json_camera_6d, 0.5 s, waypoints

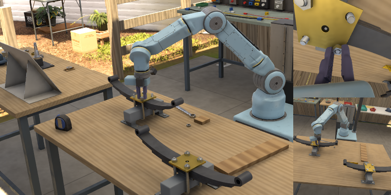R -12 -6 1886, 6 93 37, 95 6 -32, 16. Camera 824, -7 -93 -37
{"arm": {"position": [-0.012, -0.006, 1.886], "rotation": [0.320, -0.369, 0.872, 0.945, 0.064, -0.320], "gripper": 0.016}}

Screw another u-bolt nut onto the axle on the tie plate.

{"arm": {"position": [-0.018, -0.002, 1.881], "rotation": [0.988, -0.116, 0.105, 0.141, 0.360, -0.922], "gripper": 0.006}}
